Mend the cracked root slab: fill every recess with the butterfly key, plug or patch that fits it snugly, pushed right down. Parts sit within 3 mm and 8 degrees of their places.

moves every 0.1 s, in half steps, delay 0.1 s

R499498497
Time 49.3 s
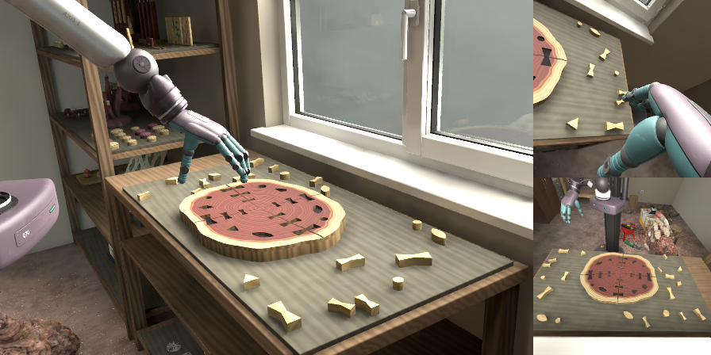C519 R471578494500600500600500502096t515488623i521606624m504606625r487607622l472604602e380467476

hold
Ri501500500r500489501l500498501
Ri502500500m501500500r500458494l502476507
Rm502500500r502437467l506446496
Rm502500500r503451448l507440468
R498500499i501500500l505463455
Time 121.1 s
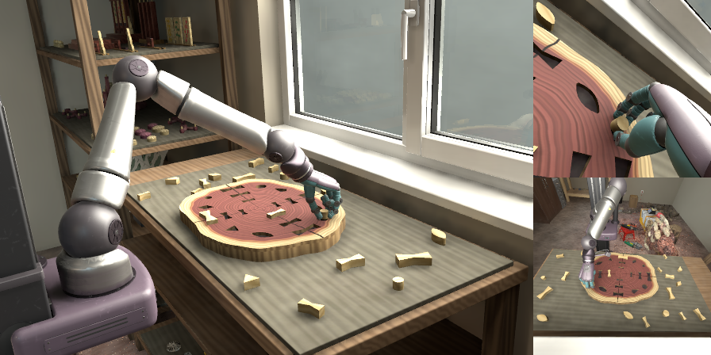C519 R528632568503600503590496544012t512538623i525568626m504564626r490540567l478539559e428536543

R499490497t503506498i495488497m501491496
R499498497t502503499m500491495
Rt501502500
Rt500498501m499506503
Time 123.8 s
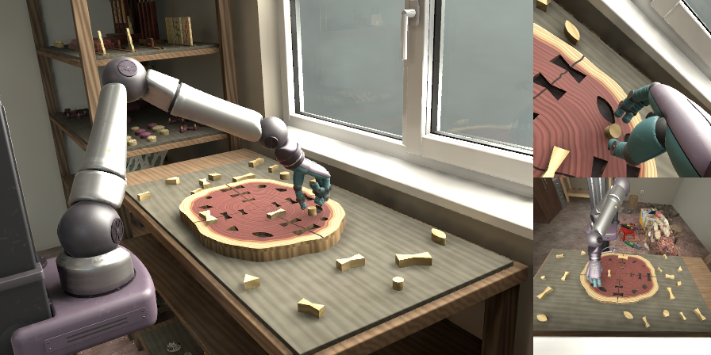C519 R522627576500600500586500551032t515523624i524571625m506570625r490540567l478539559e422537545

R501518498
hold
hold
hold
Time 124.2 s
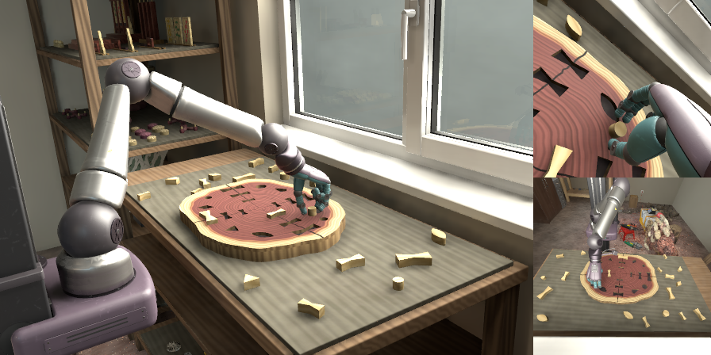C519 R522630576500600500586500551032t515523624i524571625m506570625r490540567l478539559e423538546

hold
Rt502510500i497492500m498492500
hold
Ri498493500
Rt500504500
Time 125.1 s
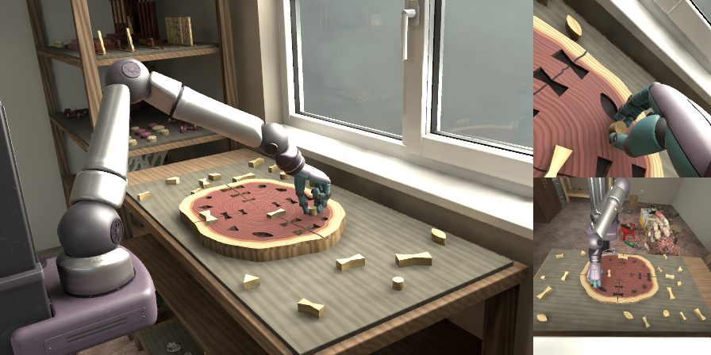C519 R522630576500600500586500551016t516532625i521563626m504563626r490540567l478539559e423538546

Rt500513495i500492497m500495497
Rt500511495
hold
hold
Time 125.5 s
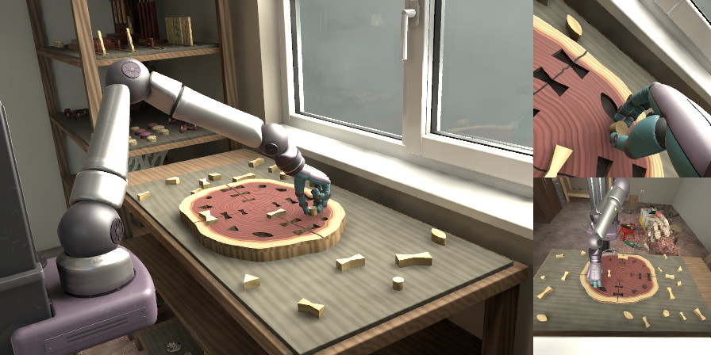C519 R522630576500600500586500551014t515532624i522562625m504562624r490540567l478539559e423538546

hold
R499488497
R499476496
R506466489502502501500
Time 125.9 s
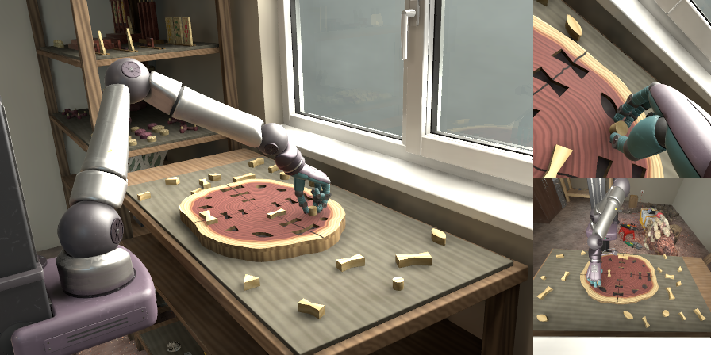C519 R522629575500600500586500551014t515532624i522562625m504562624r490540567l478539559e423537546

R514464479502504501500
R525478466502508501500
R532494456502512501500e525500496
R532512458501512503500e529504497
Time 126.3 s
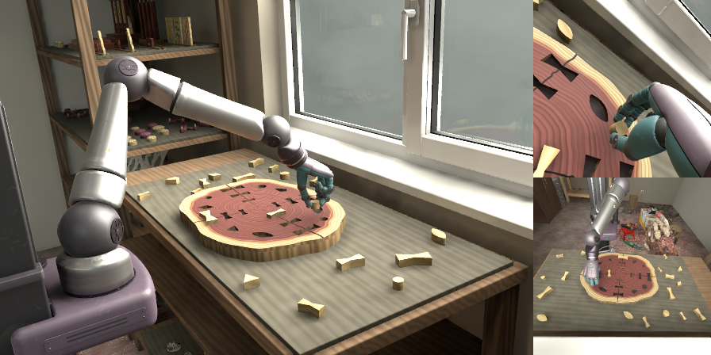C519 R525625572500600501587500549014t515532624i522562625m504562624r490540567l478539559e423537545

R522520468
R513518481
R505514491500502500500
hold
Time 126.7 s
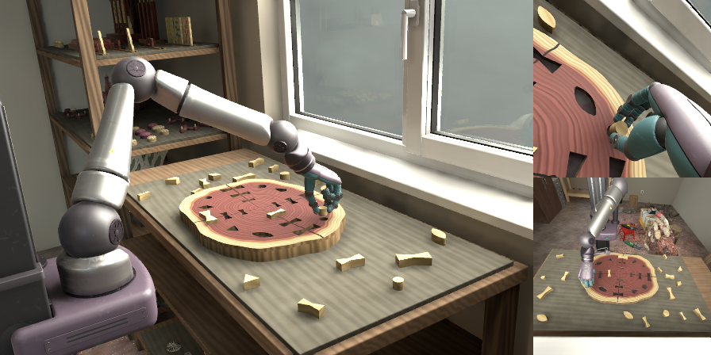C519 R529628568499600501589501545014t515532624i522562625m504562624r490540567l478539559e427537544

hold
hold
hold
R499504497501500496500
R499506497502502494500
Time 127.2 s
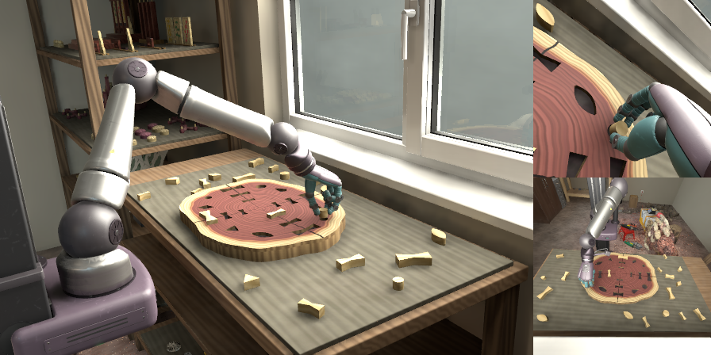C519 R529629568499600501590501544014t515532624i522562625m504562624r490540567l478539559e427538545

R499508497
hold
hold
hold
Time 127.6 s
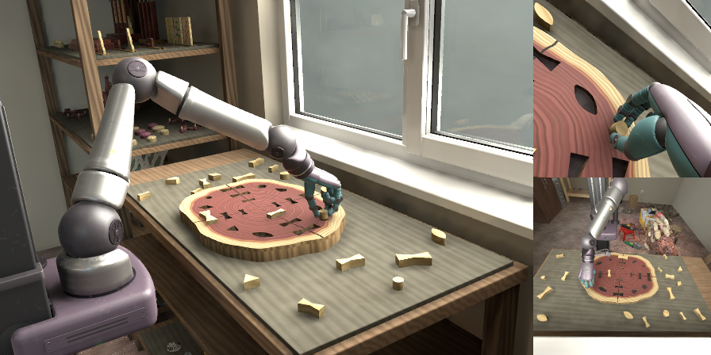C519 R529630568501600502590498543014t515532624i522562625m504562624r490540567l478539559e427537545

hold
R499500497
R501500496
R501502496
R501502498
R499504497
R499506497
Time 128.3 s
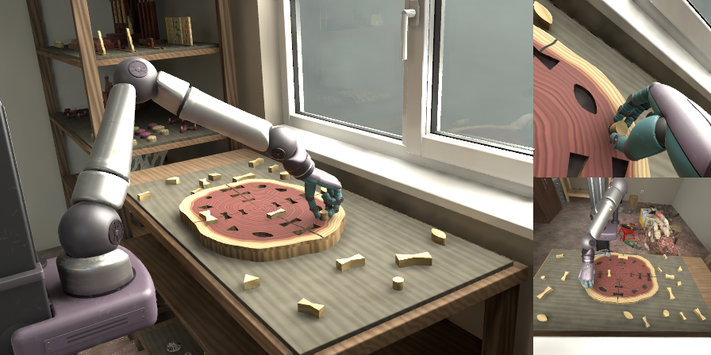C519 R529631568501600502590498543014t515532624i522562625m504562624r490540567l478539559e428537545

R499508497
R499510497
hold
hold
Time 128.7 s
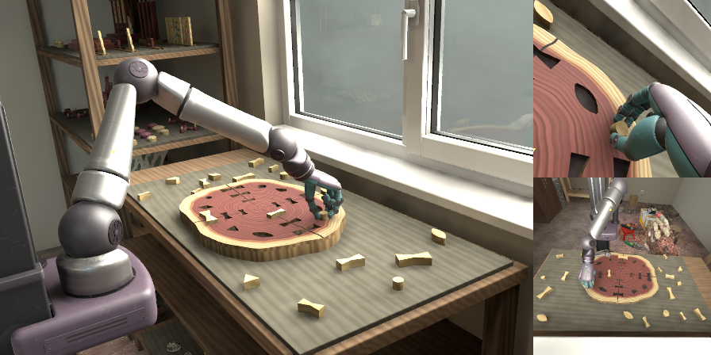C519 R529632568501600502590498543014t515532624i522561625m504562624r490540567l478539559e428538545

R499506497t499503501i498501501m501501502
Rt499505501i498502501m501501503
Rt499507501i497502501
Rt499508500i498500500m501498501
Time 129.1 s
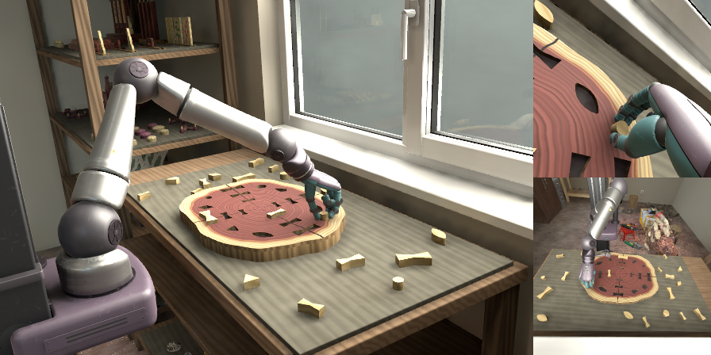C519 R529631568501600502590498543016t515533625i520564626m504564627r490540567l478539559e428538545

R501506496t499504500i500499500m500499500
R501502496t500499499m500500499
R501500498t500497499i501501500m499502499
Rt500495498i500504499m499504499
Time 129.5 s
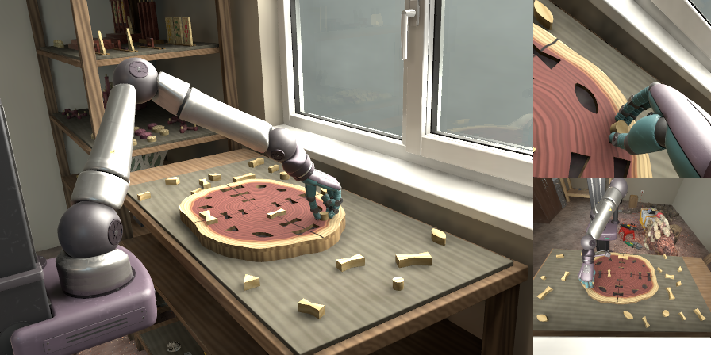C519 R529631568501600502590498543017t516532626i520565627m504565627r490540567l478539559e428538545

R499488497t499488499i501510499m500510499
R499472496t499482498i502511499m501511499
R491462488498500499500t500488500i503508500m502508500
R481466476492500497500t500496500i502503500m502503500
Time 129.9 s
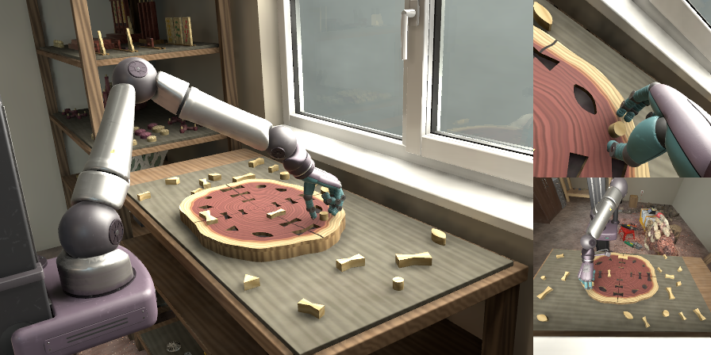C519 R529629567501600502590498543042t515518624i521575625m504575626r490540567l478539559e427537545

R473478467488500498500i502500500
R472492467486500497500
R478502473490500499500t500501500
R485508482
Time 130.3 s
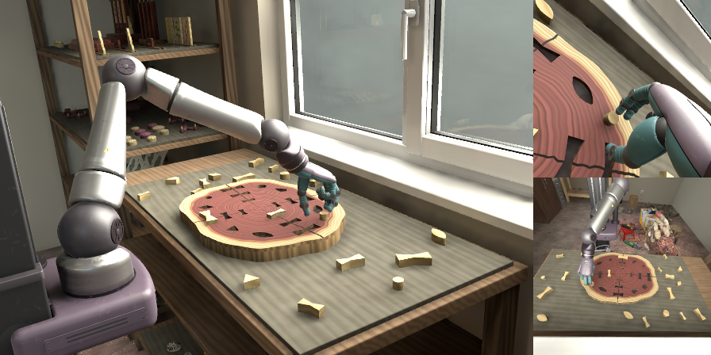C519 R525626563503600496590499543044t515517624i524576625m506577626r490540567l478539559e422536544

R493514489
R498520495498500499500
R501528498
R499538497
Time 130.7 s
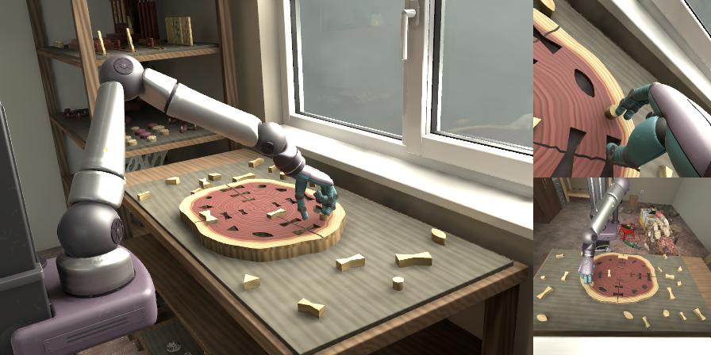C519 R524628561503600494590499543043t515517624i524575625m506577626r490540567l478539559e421536544

R499540497i500503501
R497534497
Ri500505502
Ri500506502
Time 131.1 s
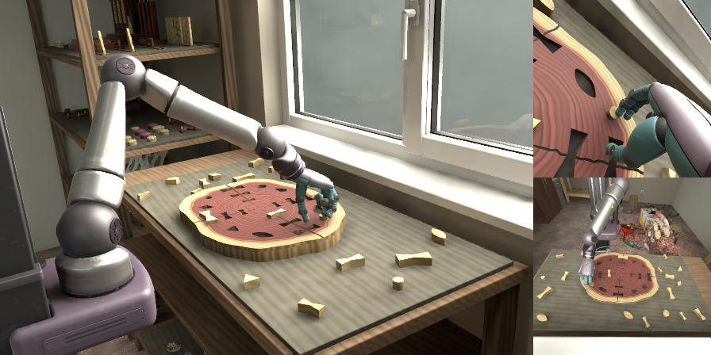C519 R525629562506600496590497543042t515517624i523573624m506577626r490540567l478539559e422535544

Ri500507502
Ri501508502
R496528494t500495500i501514502m500505500
R496510494t500483500i501528500m500517499e499506508
R498490495t500479500i500536498m500521499
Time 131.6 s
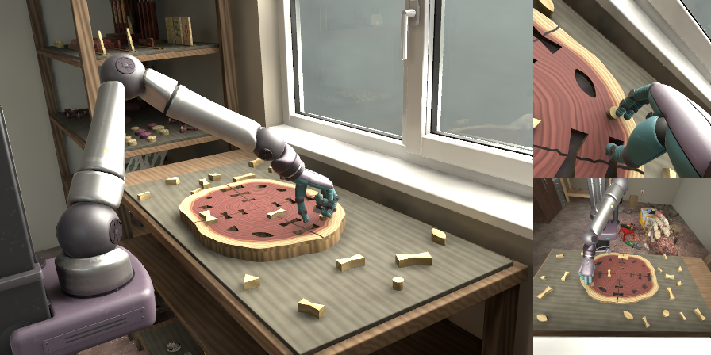C519 R525629562506600496590496543044t515516624i523573624m506578626r490540567l478539559e422535543

R505482491495502507500i500538497
R518476485497504503500i500516497m500507500
R530476470499508502500i500495502
R545482457502510501500t500499500i500488503
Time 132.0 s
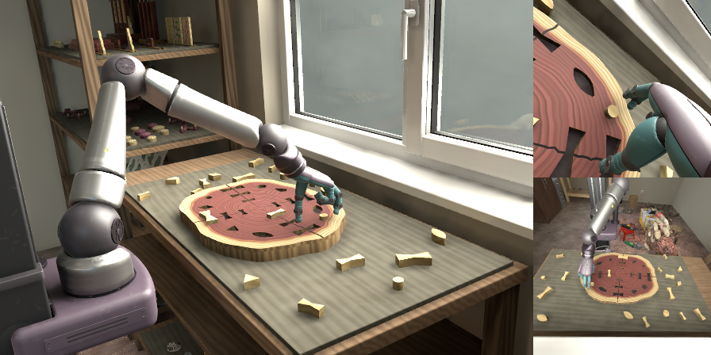C519 R525628561503600494590500543094t515496624i523611622m506598625r490540567l478539559e422535544

R564490438502516501500
R580496424504520501500
R590498415504522501500i500499500
R593498412504522501500e586524492
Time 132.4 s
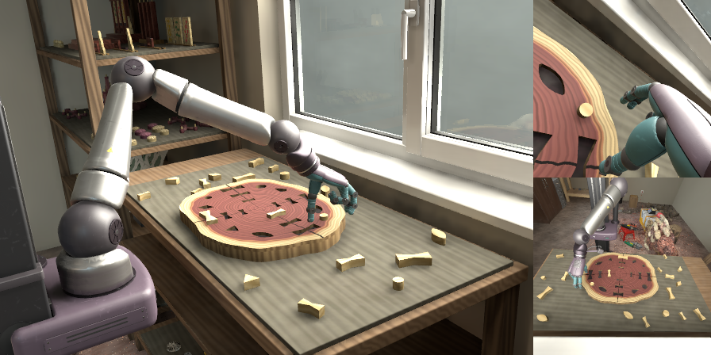C519 R534626553502600495593500536089t515495624i523599625m506599625r490540567l478539559e428537545

R595498411504522501500e587528488
R595500411504524501500e588532487
R595500411504524499500
R593500412504524499500
